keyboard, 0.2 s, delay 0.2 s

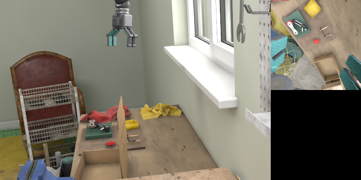R -89 273 1898, -12 99 -12, 75 1 -66, 112. Base. Camera 720, -2 25 97, 100 9 0

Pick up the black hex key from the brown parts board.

> a7 f46 s6 q6 j2
